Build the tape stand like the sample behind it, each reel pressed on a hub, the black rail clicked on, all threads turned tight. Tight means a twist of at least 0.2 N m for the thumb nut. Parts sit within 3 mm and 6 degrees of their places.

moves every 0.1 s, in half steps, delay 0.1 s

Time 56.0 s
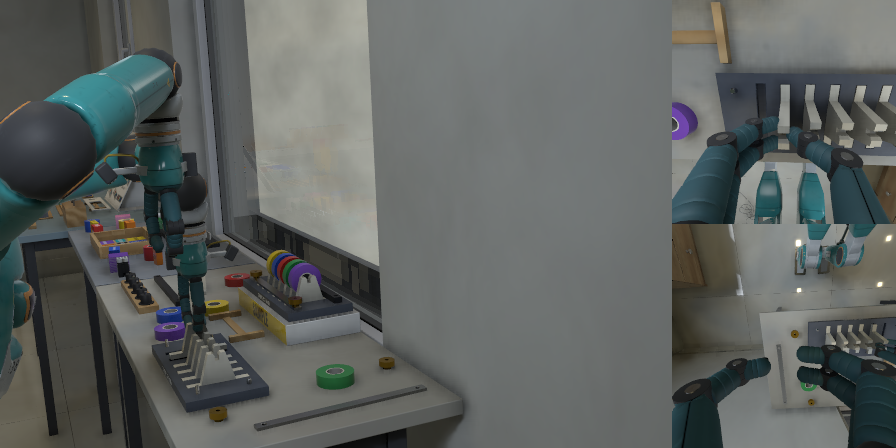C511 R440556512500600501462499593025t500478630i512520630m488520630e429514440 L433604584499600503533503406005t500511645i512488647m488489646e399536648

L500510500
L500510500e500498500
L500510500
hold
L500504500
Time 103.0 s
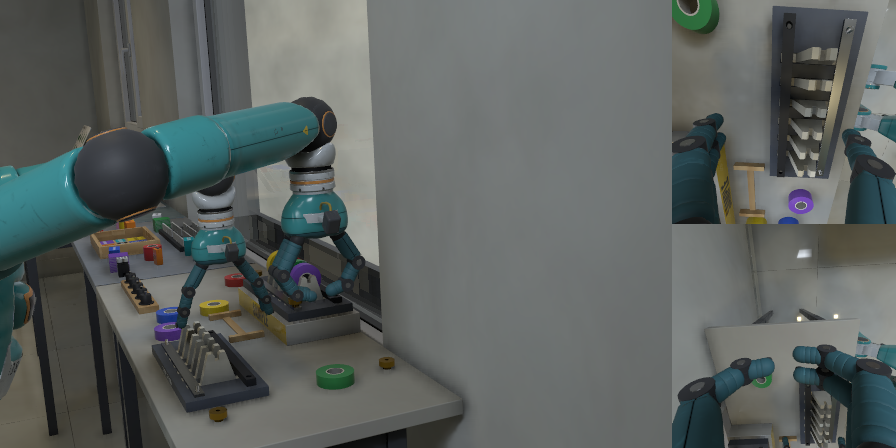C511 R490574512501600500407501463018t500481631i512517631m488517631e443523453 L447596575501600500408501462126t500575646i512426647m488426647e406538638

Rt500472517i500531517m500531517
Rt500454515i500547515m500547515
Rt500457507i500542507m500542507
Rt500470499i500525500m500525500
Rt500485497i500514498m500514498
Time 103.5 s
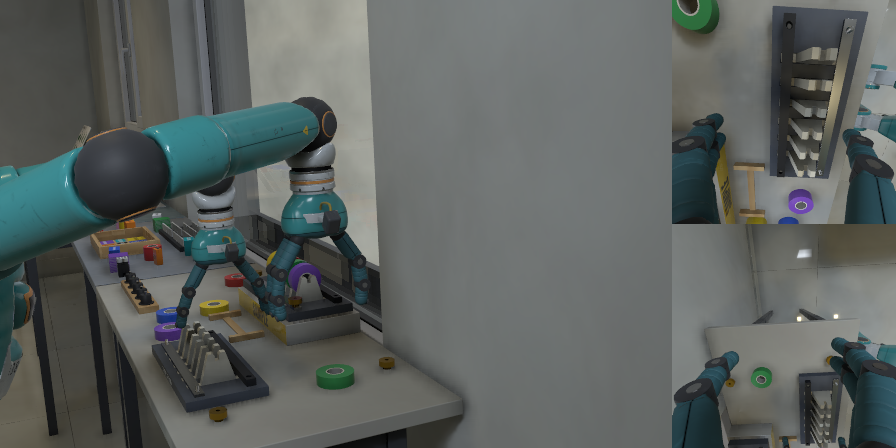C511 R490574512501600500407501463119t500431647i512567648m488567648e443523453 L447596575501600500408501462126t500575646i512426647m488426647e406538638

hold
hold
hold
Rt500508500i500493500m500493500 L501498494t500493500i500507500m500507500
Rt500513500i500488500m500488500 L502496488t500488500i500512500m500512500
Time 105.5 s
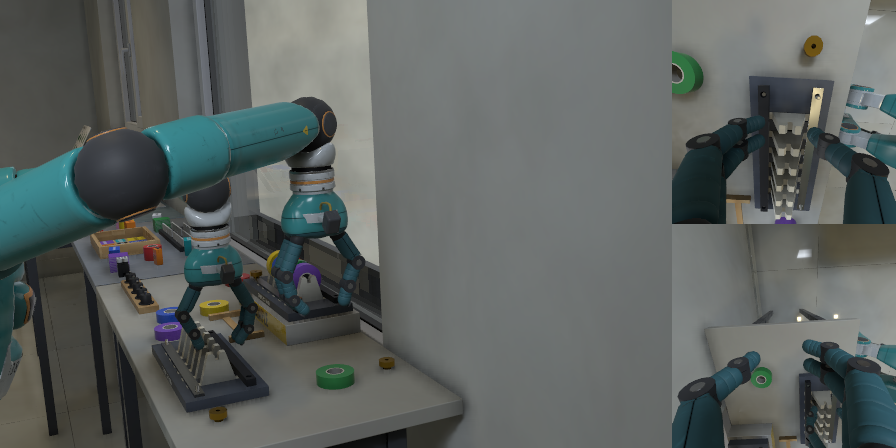C511 R490574512501600500407501463043t500467646i512527647m488528647e443523453 L448599549501600501408501462042t500532646i512472647m488472647e414540616

Rt500502500i500499500m500499500 L500508468t500497500i500502500m500502500
Rt500510499i500494499m500494499 L502508468t500485497i500510498m500510498
Rt500501501i500504501m500503501 L502508468t500504502i500493502m500493502
Rt500501501 L500508468
L502508468t500507502
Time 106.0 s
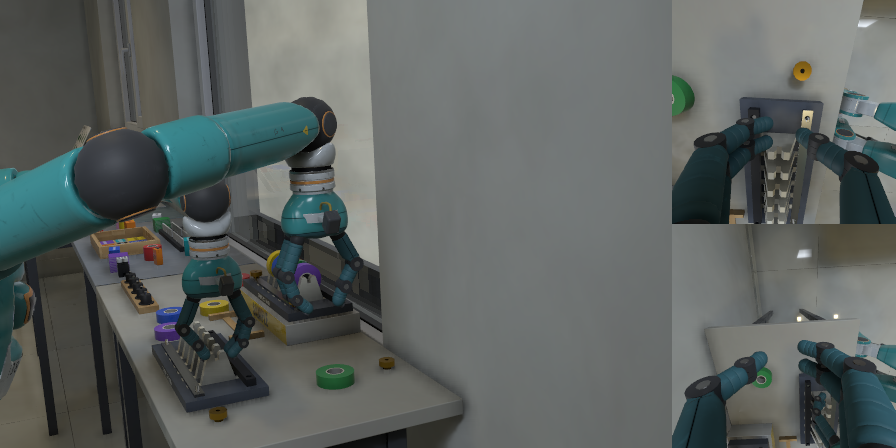C511 R490574512501600500407501463037t500472645i512526647m488526647e443523453 L449602539500600500408500462034t500527645i512475646m488475646e415542607

Ri500502500 L502508468
L500510468
L502510470
L502510470
L502510468
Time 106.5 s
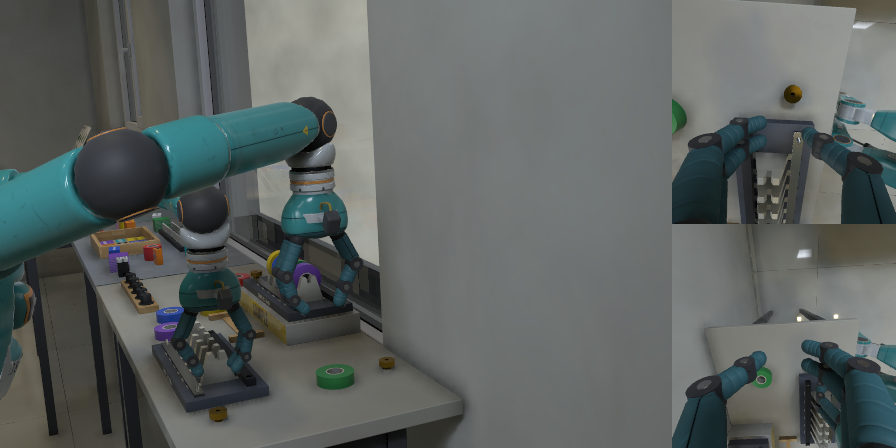C511 R490574512501600500407501463038t500472646i512527647m488527647e443523453 L449604532500600500408500462037t500528645i512473647m488473647e415543599

L502510468
L502510472
L501512478
L500512484
L499508490
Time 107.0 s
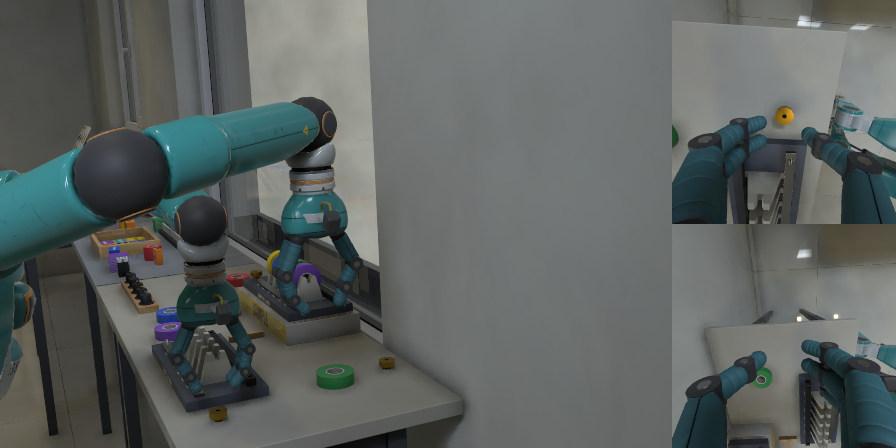C511 R490574512501600500407501463038t500472646i512527647m488527647e443523453 L449607524500600500408500462038t500528645i512473647m488473647e415545591

L501504496
hold
hold
hold
L500512500t500498500i500502500m500502500
L500524498t500492498i500506499m500506499
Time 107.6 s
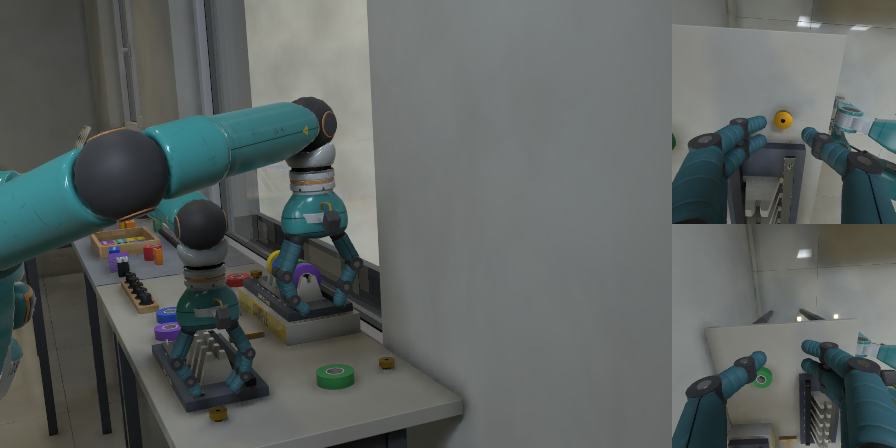C511 R490574512501600500407501463038t500472646i512527647m488527647e443523453 L449609524500600500408500462037t500528645i512473647m488473647e415546591

L500538498t500497499i500503499m500503499
L500544498t500501500i500500501m500500501
L500536498t500503501i500498500m500498500
L500522500
L500512500
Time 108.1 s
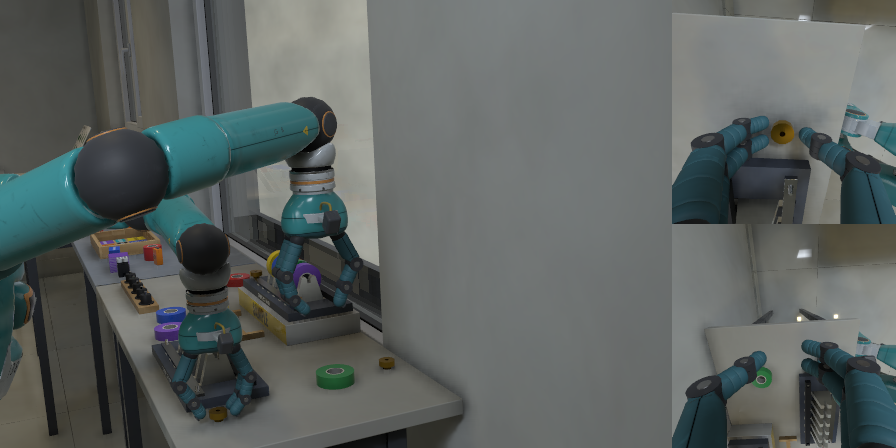C511 R490574512501600500407501463038t500472646i512527647m488527647e443523453 L450617524500600500408500462033t500526645i512475647m488475646e415551590

hold
Li500500501m500500501
hold
Lt500498501i500502501m500502501
L500500500t500494499i500504499m500504499
L500498500t500488497i500509498m500509498
Lt500483494i500513496m500513496
L500496500t500486495i500511497m500511497
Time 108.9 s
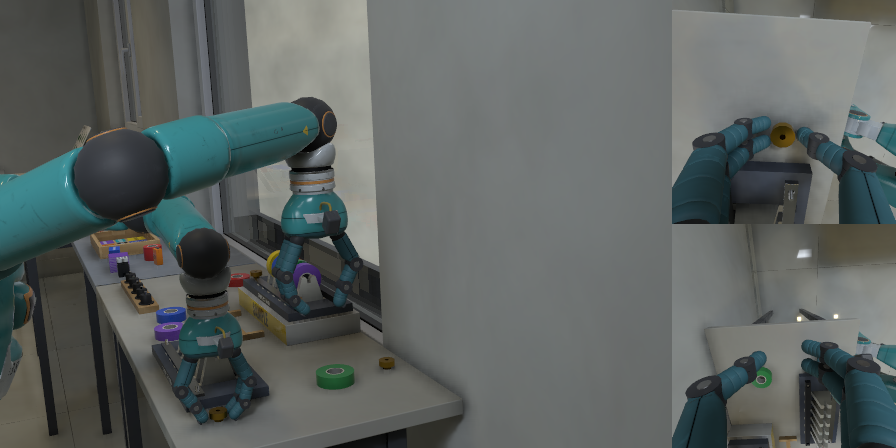C511 R490574512501600500407501463038t500472646i512527647m488527647e443523453 L450618524500600500408500462018t500517643i512483645m488481645e415551590

Lt500489496i500508498m500512497
Lt500489496
Li500508498
Lt500488496m500512496
hold
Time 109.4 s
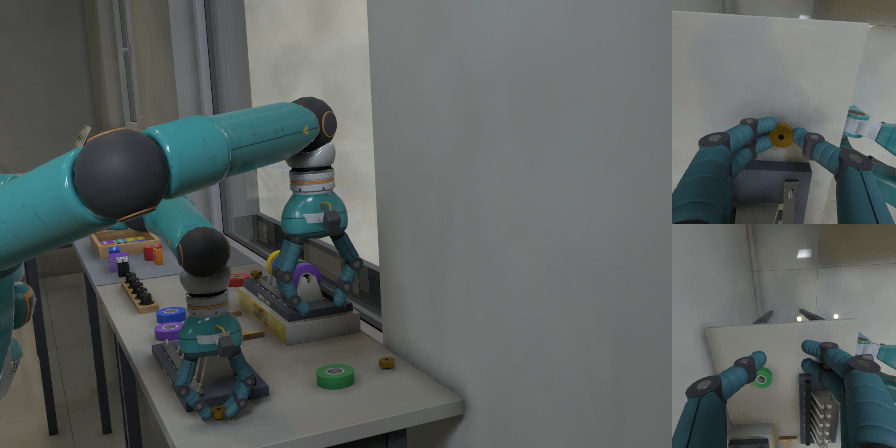C511 R490574512501600500407501463038t500472646i512527647m488527647e443523453 L450617524500600500408500462016t500517644i512484645m488481646e415551590

hold
hold
R509506521500506500500 L499476508
R519514545500516498500 L495450522
R528528566502536496500 L489432551
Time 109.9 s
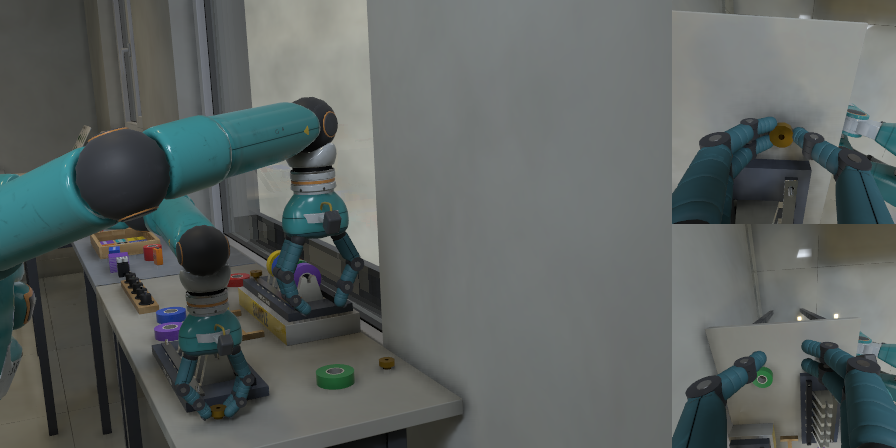C511 R491575515501600500406501466038t500472646i512527647m488527647e446523457 L449613525500600500408500462016t500517644i512484645m488481646e415548593

R533540577503556494500 L484422581e501446587
R533544575503564494500 L480426596
R531542572505566495500 L479432602
R528540566507568495500e519508559 L476438606
R528540564507568495500 L476442610
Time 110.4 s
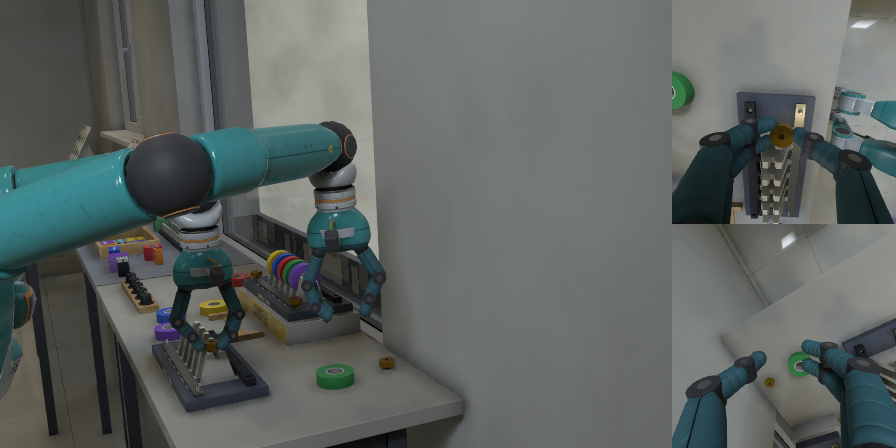C511 R501587536505600502404504527038t500472646i512527647m488527647e454526475 L444592552501600499408500462016t500517644i512484645m488481646e412536620

R528538562507566495500 L476446610
R528542564509566495500 L476450610
R528542566509566495500 L476454612
R528546566509566495500e509524572 L475456614e441478587
R528546566509562495500e505526575 L475460616e433476582
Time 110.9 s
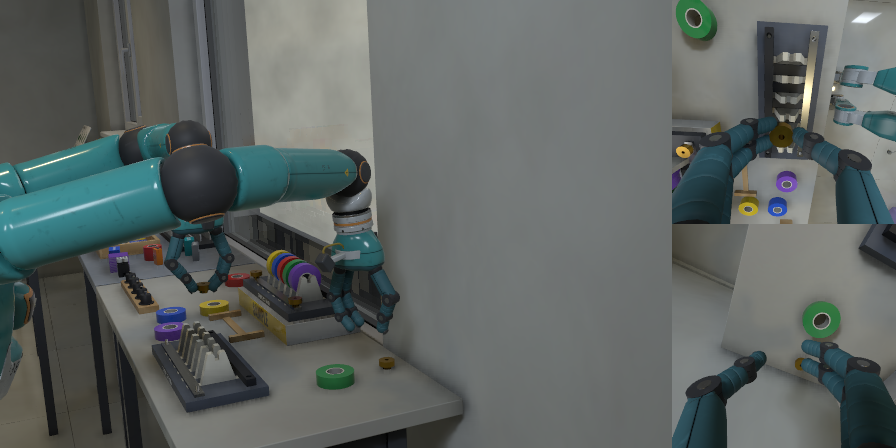C511 R508597553510599504434503575038t500472646i512527647m488527647e457532493 L438580579500600499408500462016t500517644i512484645m488481646e399530647

R526546562508552497500e501532573 L475462614e432486574
R520540547506532499500 L476472606e435496564
R514528532 L478482594e439498555
R506516515502502498500 L484496566
L490508543
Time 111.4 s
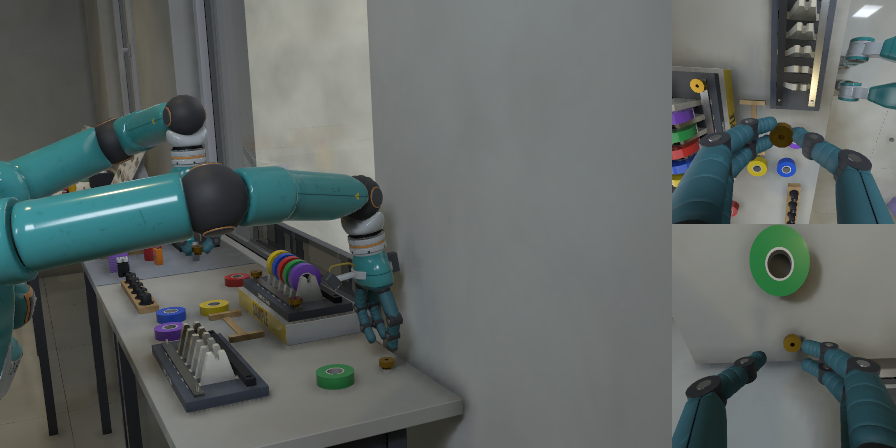C511 R514607566512599505461500592038t500472646i512527647m488527647e457539507 L432572608500600499408500462016t500517644i512484645m488481646e382528664

L497508520
hold
L500500500502498500500
hold
hold
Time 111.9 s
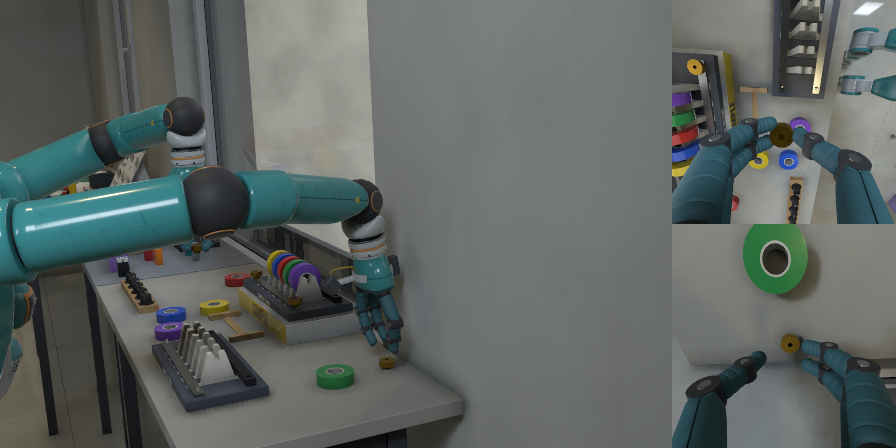C511 R514607566513599506461500592038t500472646i512527647m488527647e457539507 L431574612500600500408500461016t500517644i512484645m488481646e380529665

R499510504t500501500m500499500
R499522508t500505498i500497499m500496499 Lm500513495
R499536510t500502500i500498500m500498500
R501542510t500505499i500496499m500496499
R501534506t500499501i500500501m500500501
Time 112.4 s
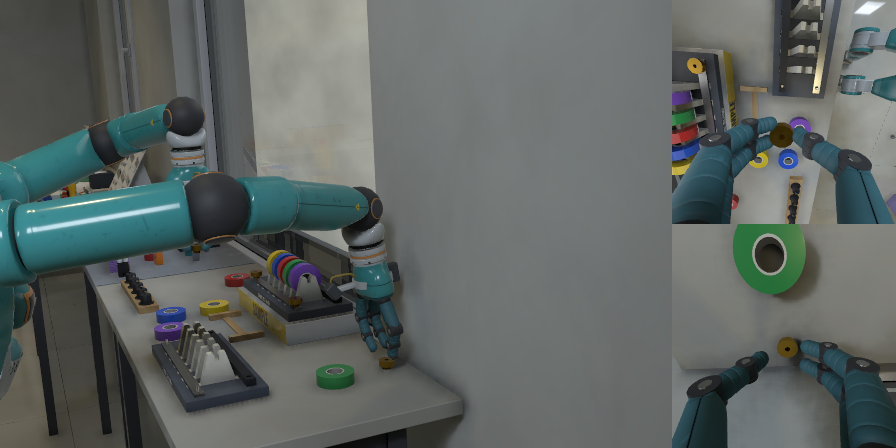C511 R513613567513599506461500592033t500475645i512525646m488524646e457544509 L431574612500600500408500461016t500517644i512484645m488482646e380529665

R502522502m500501500
R502510500
Rt500499500m500501500
hold
hold
R500502498t500502500i500499500m500499500
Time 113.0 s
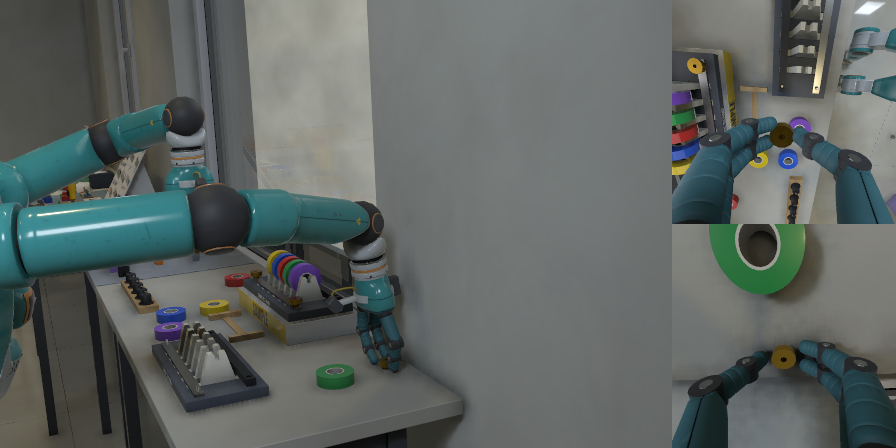C511 R514617568513599506461499592033t500474646i512524646m488525647e457545510 L431574612500600500408500461016t500517644i512484645m488482646e380529665

R500498498t500506498i500496499m500496499
Rt500511497i500492498m500492498
R502496500t500516495i500488497m500488497 L500500500
Rt500513495i500490497m500489497
Rt500511496i500491497m500490497
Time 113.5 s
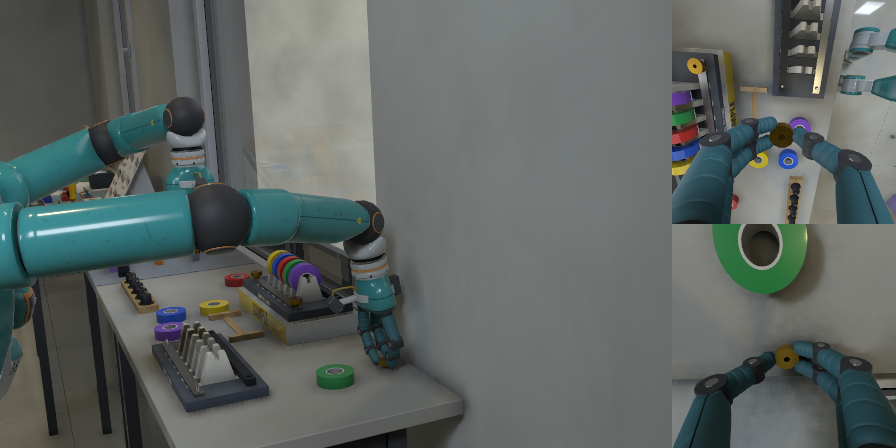C511 R514616568513599506461500592017t500484643i512518645m488518645e457545510 L431574612500600500408500461016t500517644i512484645m488482646e380529665

R500500500i500491498
hold
Ri500491498
Rt500511496i500490497m500490497
hold
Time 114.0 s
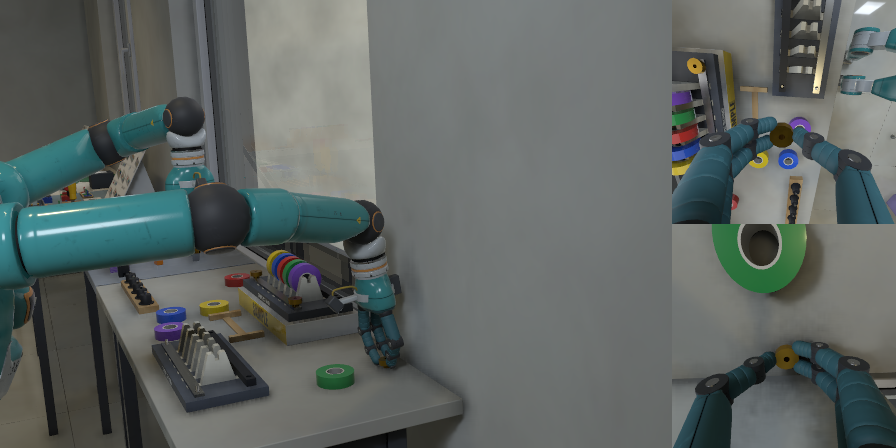C511 R514616568513599506461500592016t500484643i512517645m488518645e457545510 L431574612500600500408500461016t500517644i512484645m488482646e380529665

hold
R487482494498496500500 L491510489500494500500
R469464488498488502500 L482522480500484500500
R446458479498468504500 L481528477500462500500
R425464470496446503500e503452428 L482530480500442498500
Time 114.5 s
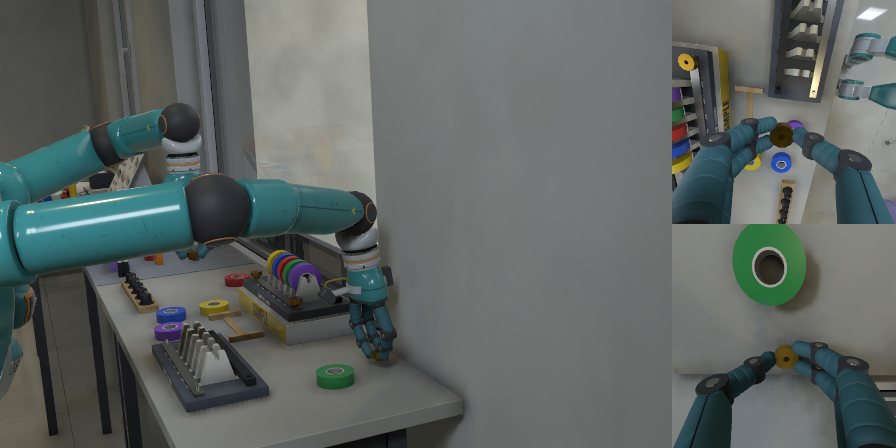C511 R507610565511599506450501587016t500484643i512516645m488517645e458539502 L428578609500600500415500448016t500517644i512484645m488482646e380530666

R419470470494436503500 L484528482500434498500
R421478470493434505500 L486526484500432498500
R427486471495434505500 L488528484498432500500
R431484473497434506500 L488524484498432498500e500498498
R431486473497434506500e491486457 L488524484500432498500e502496498
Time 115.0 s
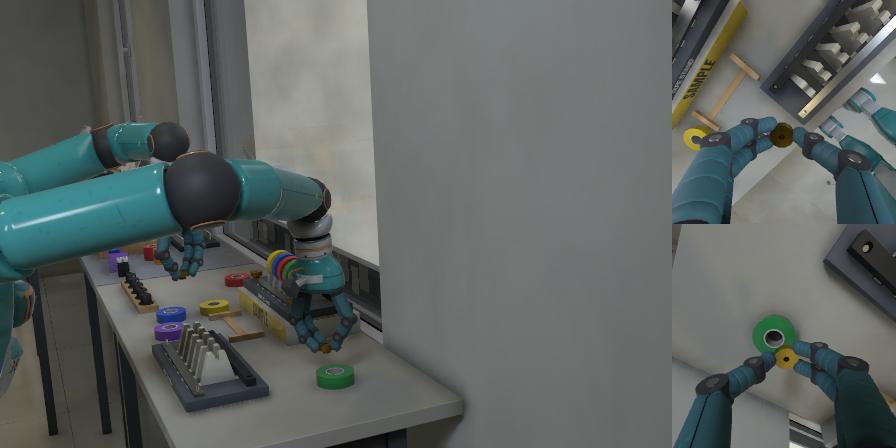C511 R486604557505600506409502541016t500484643i512516645m488517645e457532485 L424585604501600500463501407016t500517644i512484645m488482646e381530665

R431486473497434506500e491484461 L488522486500432498500e504500497
R433486475499436504500e491488461 L488524486498432498500e502500498
R431492475499436504500e491494461 L488528486498432500500e504500497
R431490473501434504500e491498463 L488526486500432500500
R429490473501434506500e489494460 L486526484500434498500
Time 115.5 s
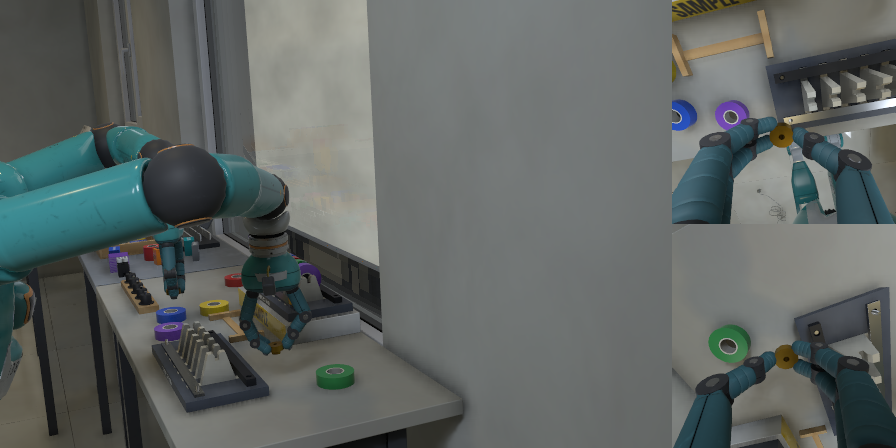C511 R466601550499600507402500479016t500484643i512516645m488517645e454529473 L420593600502600501527500404016t500517644i512484645m488482646e382530664

R423492470503434506500 L486530484498438498500
R421492470503436504500 L486532484498448498500
R419496470504442502500 L490534487500470498500
R425498472504452502500 L491534491500490500500
R446508479502472502500e492498481 L495522495
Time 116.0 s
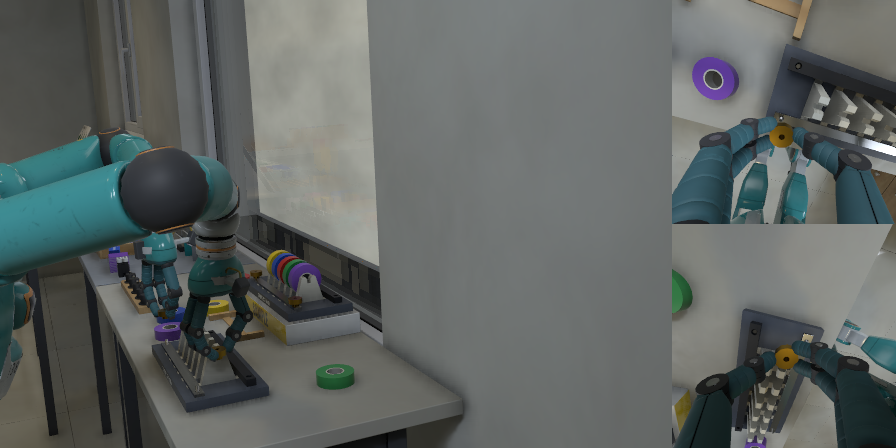C511 R445599541492599508429500430016t500484643i512516645m488517645e451529464 L417602596503600501560499420016t500517644i512484645m488482646e385534663

R469514488502490502500e495498489
R486510496
hold
R500502500
hold
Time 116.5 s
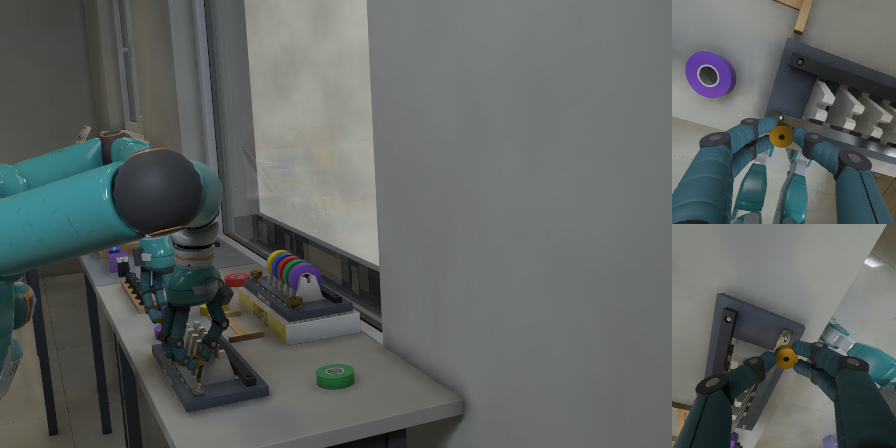C511 R440602540491599508432500426016t500484643i512516645m488517645e450529462 L417602596502600501560499420016t500517644i512484645m488482646e385534663

R500502500 L500502500
R500512502498500500500 L502512502502500500500
R502524502496500498500 L501524504
R502526502496500498500 L501526504
R500522502 L500522502
L500512500
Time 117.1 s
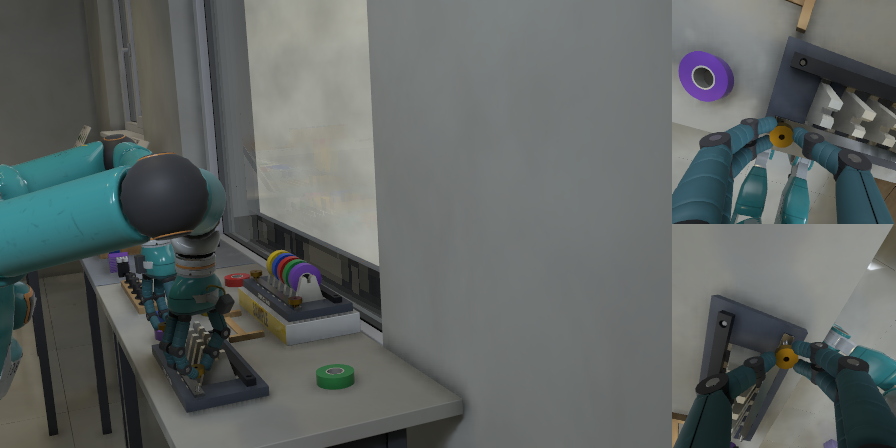C511 R441607540492600506432499426016t500484643i512516645m488517645e452531465 L417608597502600502560500420016t500517644i512484645m488482646e386537663

R500504500
Rt500512496i500490496m500491498
hold
L500500502502498500500
L500504502
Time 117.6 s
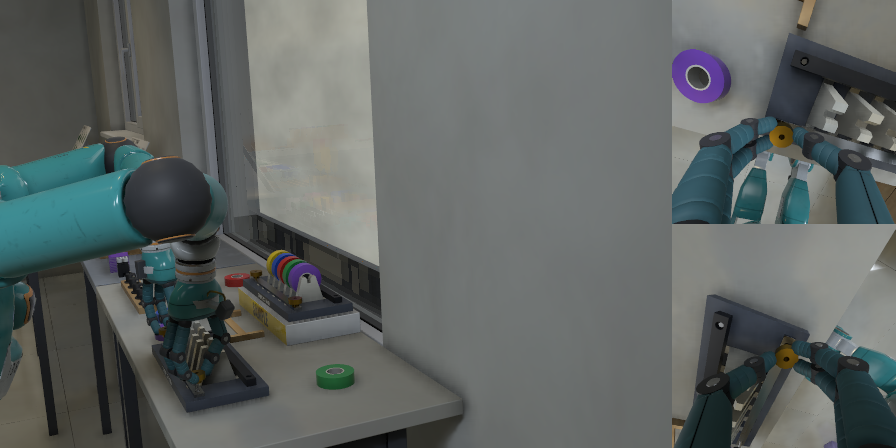C511 R441607541492600506432499426016t500484644i512516645m488517646e452531465 L417608597502600502561500420016t500517644i512484645m488482646e386538663

L500506500
L500508500
L500510500
L500510500
L500510500
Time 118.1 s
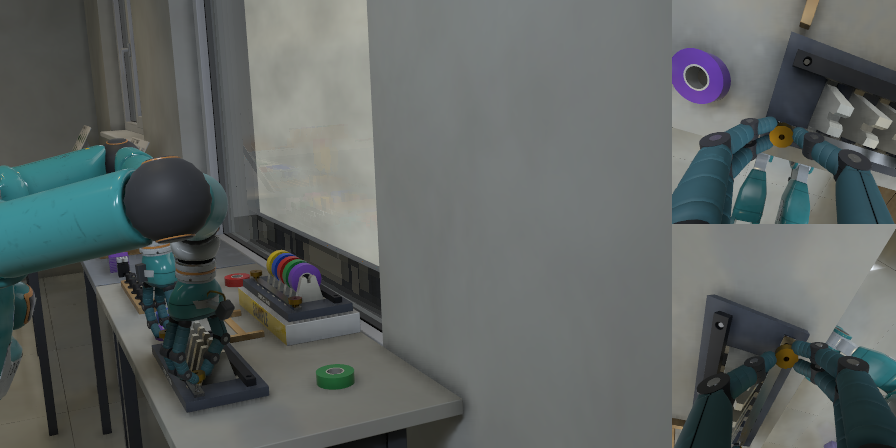C511 R441607541492600506432499426016t500484644i512516645m488517646e452531465 L417610597502600503561501421016t500517644i512484645m488482646e386539663

L500496500
hold
hold
hold
Lt500486494m500513495
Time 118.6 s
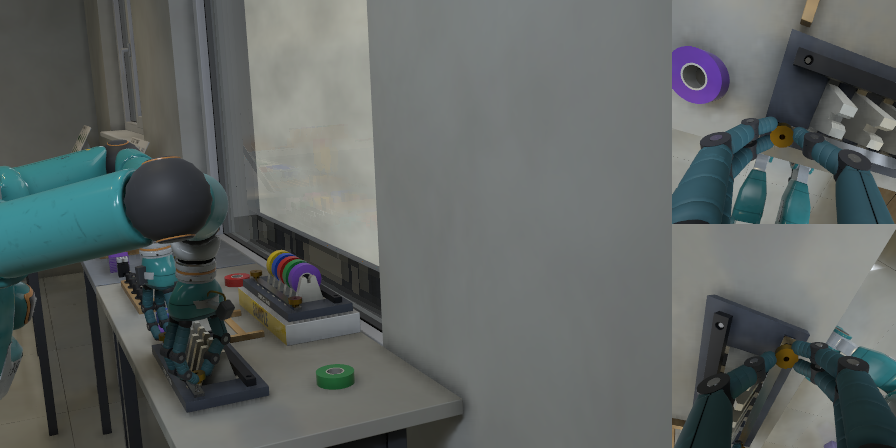C511 R441607540492600506432499426016t500484644i512516645m488517646e452531465 L417610597502600503561501421016t500517644i512485645m488482646e386539663

hold
R500502500 Lt500488496i500505499m500512496
R500506500500500502500 Lt500491497i500503500m500510497
R500508500
R500510500 Li500504499
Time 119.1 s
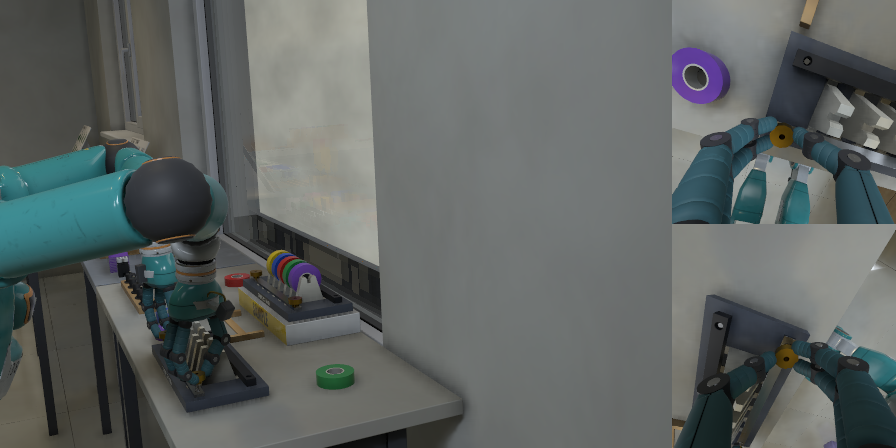C511 R441608541491599506432498426016t500484644i512516645m488517646e452532465 L417610597502600503561501421017t500517645i512484646m488482646e386539663

R500510500
R500510500
R500508500
R500500500
hold
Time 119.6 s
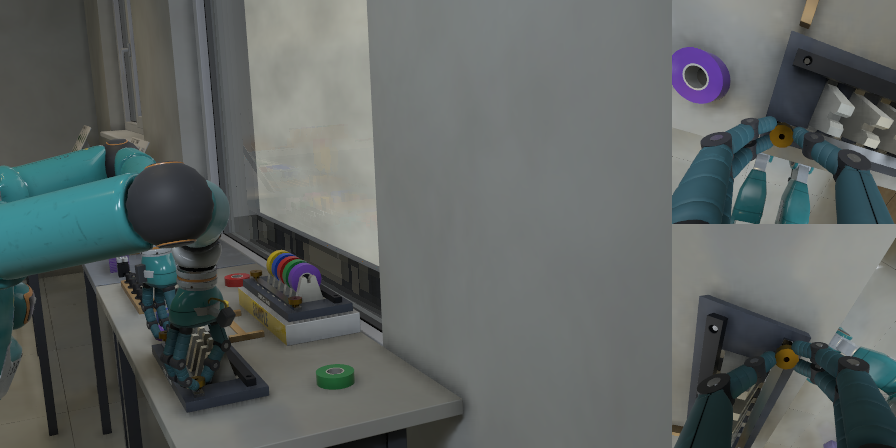C511 R440610540491599506432498426016t500484644i512516645m488517646e452533465 L417610597502600503561501421017t500517645i512484646m488482646e386539663

hold
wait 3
R500502500500542500500 L498500500500542500500
R498504500500586500500 L496502501500586500500
R496504499500600498500e496492487 L496502501500600500500i500505498
R496504499500600498500 L498502502500600500500t500489495i500507497m500512496
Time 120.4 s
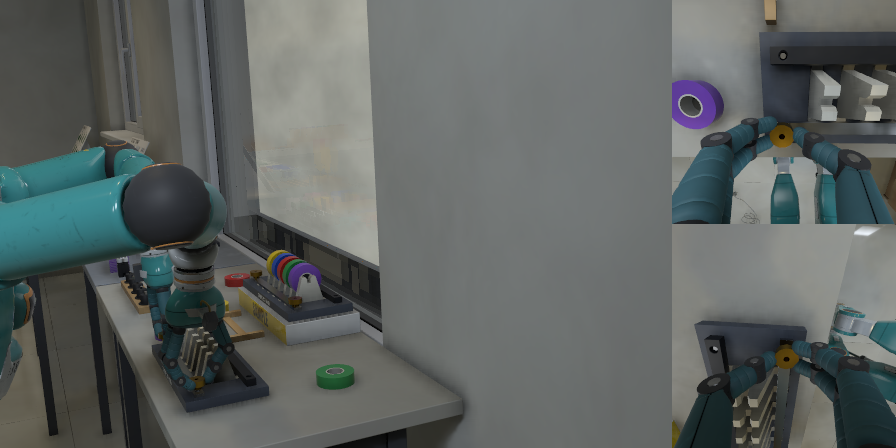C511 R440610540495599509405499468016t500484644i512516645m488517646e452532463 L417610597504600501515501401017t500517645i512484646m488482646e385540664

R496502501500602500500 L498502502500600502500t500487495m500513496e496498501
R496502501502602500500 L500500502500600502500t500486494i500507497
R496504501502602500500 L499500504500600500500i500507498m500511497
R496504503500602500500t500510496i500493498m500494498e506498515 L499500504500602500500t500489496i500505499m500508498
R498502504500602500500t500503499i500498500m500498500 L499500504500600500500t500496499i500502500m500503499
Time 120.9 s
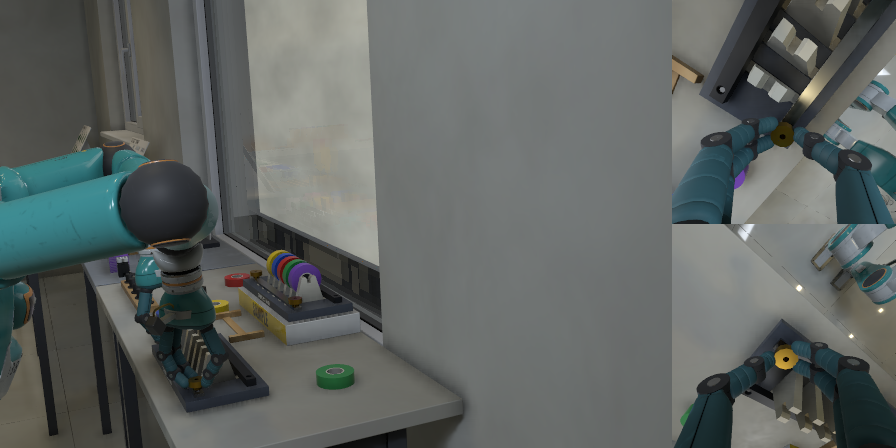C511 R440610540506599509426499567016t500483644i512516645m488516646e452532464 L416610597503600497421501439017t500518645i512485646m488482646e384540665

R498504504500588500500t500499500i500501500m500501500 L499500504500586500500t500501500i500499500m500499500e496496503
R499504504498516502500t500498500i500502500m500502500e503496510 L501502504502516500500t500502500i500498500m500498500
R501502504496440503500i500503500m500503500 L502500502502440502500t500502500i500498500
R502500502496406503500i500502500m500502500 L502498500502406502500
R502500502496400503500 L502500500502398500500i500499499e507492493
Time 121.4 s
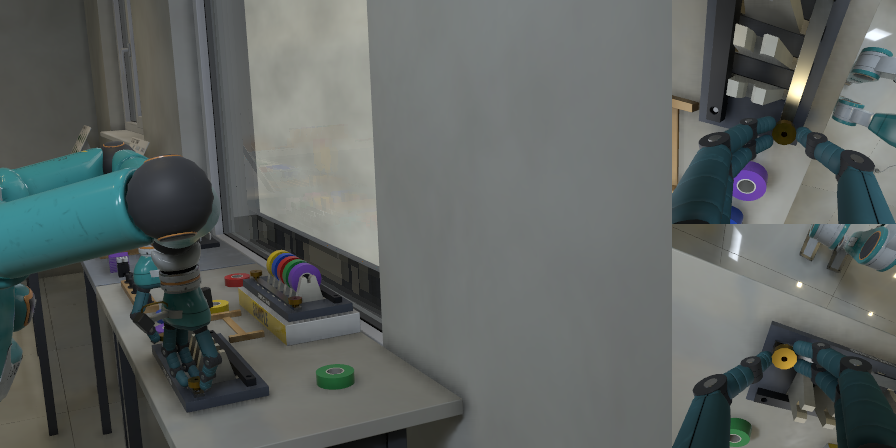C511 R440611540503600507417499555022t500479645i512519645m488519646e452532466 L416610597502600499431500427023t500521645i512483646m488480646e384540665

R502500502496400501500i500499500 L502500498502400500500t500499499
R500500502494398499500t500502499 L502500498500400500500
R500502502494398499500t500501500 L500502500500398502500
R500500502494398499500t500498501i500499502m500497501e504500515 L500500500500398502500t500501500i500501501m500503500e502494496
R500500502494398497500t500501500i500501501m500499500 L502500500500400500500t500499500i500499501m500502500
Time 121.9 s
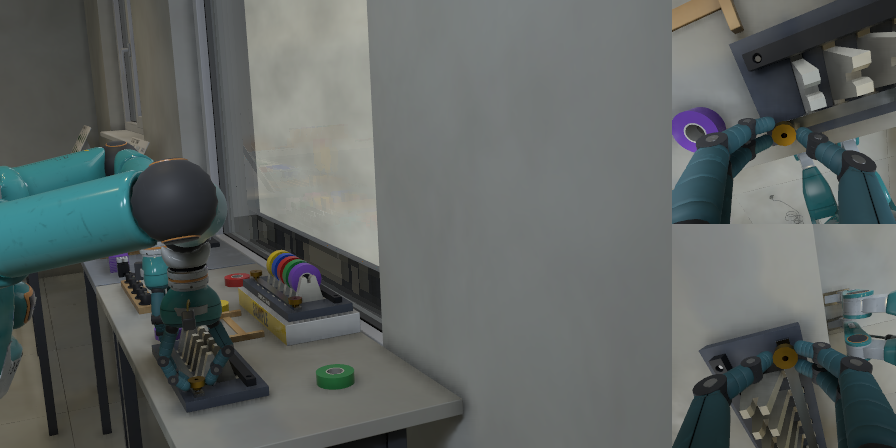C511 R440611541499600502407500463022t500480645i512519646m488519646e453532469 L417610597500600501520500402023t500522645i512482645m488481646e386539664

R500500502496414498500t500507498i500496499m500495499 L502500500498414500500t500493498i500502500m500505498
R500500500498484498500t500514495i500490496m500491496 L500500500498484502500t500487496i500507498m500509497
R502500500500560498500t500511496i500491497m500493497e499496504 L500500500500560502500t500488496i500508498m500510497
R500500498500594500500t500508497m500493498 L500500500500594500500t500491497i500505499m500508498
R500498500500602500500e498492498 L498500502500600500500t500490496i500504498m500509497
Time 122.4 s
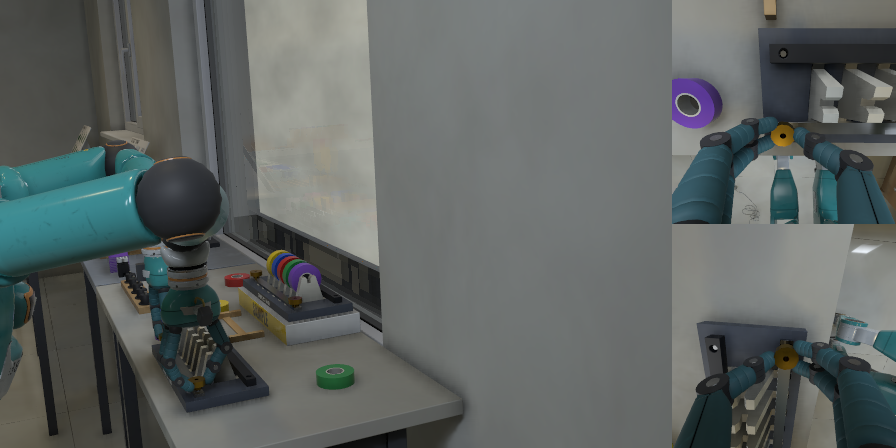C511 R440611541500600500405500468017t500483644i512518646m488516645e454532470 L417611597500600500515500401017t500518644i512485645m488483646e385540664

R500498500500602500500i500493498 L498500502500600500500t500488496i500506498m500510497e500496498
R498498500500602498500t500509497m500495498 L498500502500602500500t500490496i500504498m500508497
R498500500500600498500t500510497m500494498 L500500502500602500500t500488495i500505498m500509496
R498500500500600500500t500507498i500495499m500496499 L500500502500602500500t500490496i500504498m500507497
R498500500500600500500t500503499i500499500m500499500 L500500502500600500500t500497499i500501499m500502499
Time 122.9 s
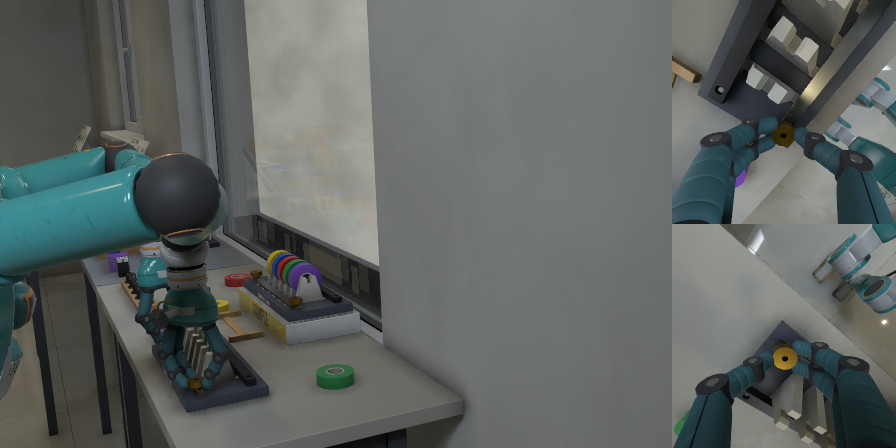C511 R440611540500600500426500567017t500482645i512517646m488515645e454531470 L416611597500600500421500439016t500518644i512485645m488484646e385540664

R498500500500588500500t500500499i500501500m500501500e500494502 L499500504500586500500t500501500i500499500m500499500e500498500
R498500502500516500500t500498500i500503500m500503500 L499500504500516500500t500502500i500498500m500498500
R500500502500440500500 L500500502500440500500t500502500
R500500502500406502500 L500500500500406500500
R500500502500400502500t500501499e500500500 L500500500500400500500e500496498
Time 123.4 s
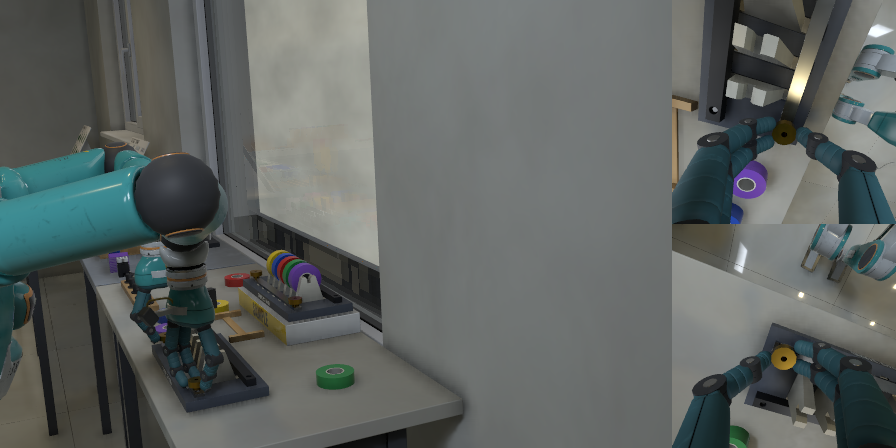C511 R440611540500600500412500547023t500479645i512520646m488518646e454531470 L416611597500600500439500421022t500522645i512483645m488482646e385541664

R500500500500400500500 L502500500500400500500
R500500500500400500500t500501499 L502500500500400500500
R500500500500400500500e500500500 L500500498500398500500t500499499e502494498
R500500502500400500500t500498501i500497500m500499501 L500500500500400500500t500497501i500500502m500502501
R500500502500400500500t500501500i500498500m500499500 L500500500500400498500t500499500i500498501m500501500
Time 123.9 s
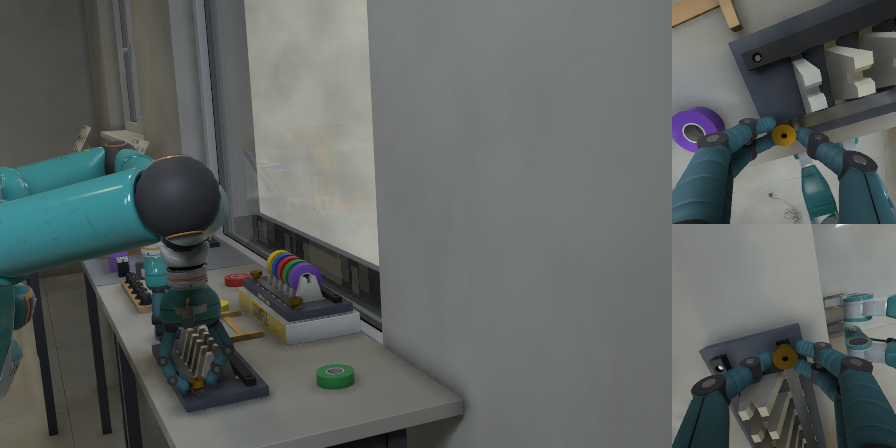C511 R440611541500600500407500464022t500479644i512520646m488518646e454532470 L417611597500600500520500402022t500521645i512483645m488482646e385539664

R500500500500412502500t500507498i500494498m500495498 L502500500500412498500t500493498i500503499m500505498
R502500500500484500500t500514495i500490496m500491496e500498502 L502500500500486500500t500488495i500508497m500509496
R502500500500560500500t500510496i500492497m500493497 L500500500500560502500t500489496m500508497
R500500500500594500500t500507498i500493498m500494498 L500500500500594500500t500492497i500505499m500507498e500496500
R500500498500602498500m500494499e498492498 L500500500500600500500
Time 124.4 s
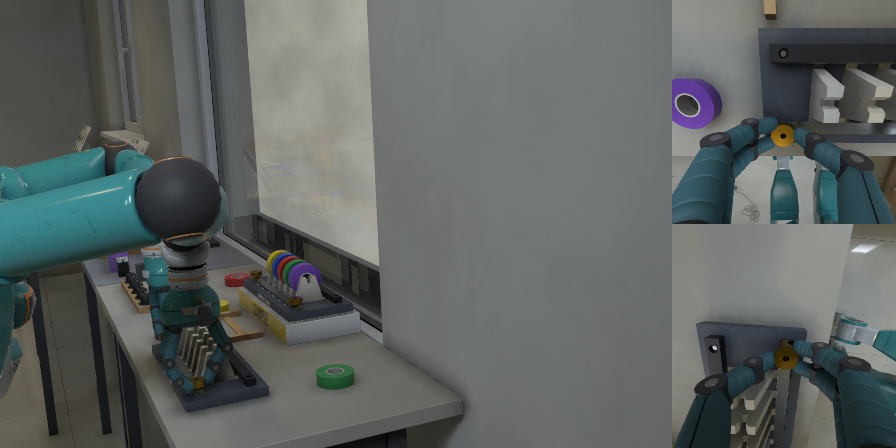C511 R440611541500600500402500478017t500482644i512517645m488515645e454532470 L417611597500600500505500400016t500518644i512486645m488484645e385540664

R500498498500602498500 L498498502500600500500t500491497m500507498
R500500500500600500500 L500500502500600500500t500492497
R498500500500600500500t500508497 L500500502500602500500t500491497
R498500500500600500500t500506498i500495499m500496499e500496502 L498500502500602500500t500492498i500503499m500505499
R498500500500600500500t500502500i500499500m500499500 L500500502502600500500t500497500i500501500m500502500
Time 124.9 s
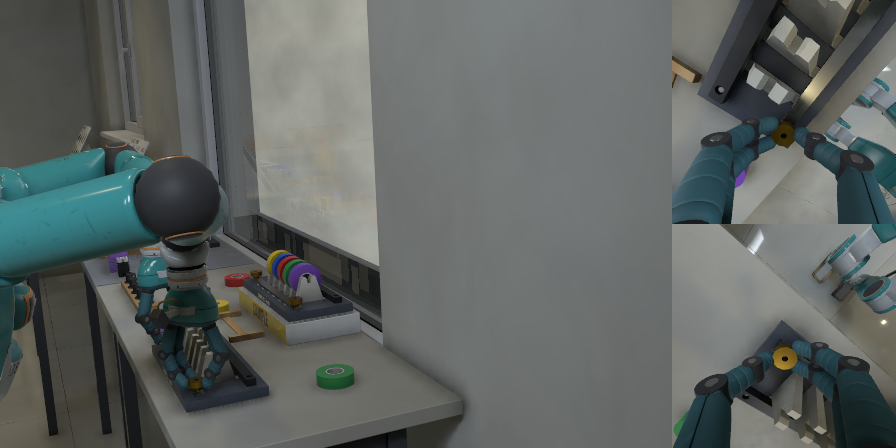C511 R440611540500600500426500567017t500481644i512517646m488515645e454531470 L416611597500600500421500438017t500519645i512486645m488484646e385540664

R498500500500588500500t500499500i500501500m500501500 L500500502502586500500t500501500i500499500m500499500
R498500502500516500500t500499500i500502500m500502500e500496502 L500500502500516500500t500502500i500498500m500498500e498494500
R500500502500440500500i500502500 L500500502500440500500
R502500502500406500500 L500500500500406500500
R502500500500400500500t500501499 L500502500500400500500t500499499
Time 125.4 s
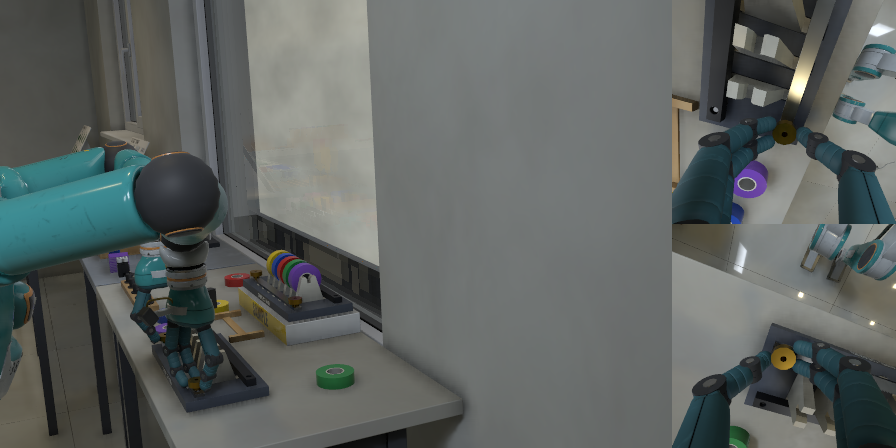C511 R440611540500600500417500555022t500479645i512519646m488517646e454531470 L416611597500600500431500427022t500522645i512483645m488482646e385540664

R500500500500400500500t500502499e500500500 L502500500500400500500e502496500
R500500500500398502500 L502500500500398500500
R500500502500398502500 L500500500500398500500
R500500502500400500500t500497501i500498501m500502501e502500502 L500500500500400498500t500502501i500500502m500501501e502496500
R500500500500400500500t500501500i500499500m500499500 L500500500500400498500t500496499i500501500m500503499
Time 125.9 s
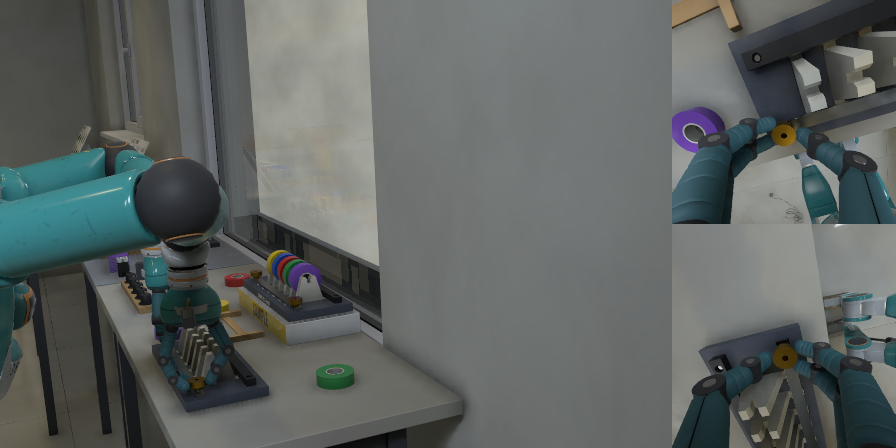C511 R440611541500600500407500464022t500479644i512520646m488517646e454532470 L417611597500600500520500402022t500522645i512483646m488482646e385540664

R500500500500406500500t500507498i500494498m500495498 L500500500500406500500t500490497i500506498m500508498
R500500500500440500500t500514495i500489496m500490496 L502500500500440500500t500485495i500510496m500512496
Rt500513495i500490496m500490496 L502500500t500489496i500507497m500508497
R502500500t500507498i500493498m500493499 Lt500489496i500508498m500509497
R502500500500500500500t500507498 L500500500500500500500t500488495i500509497m500511496
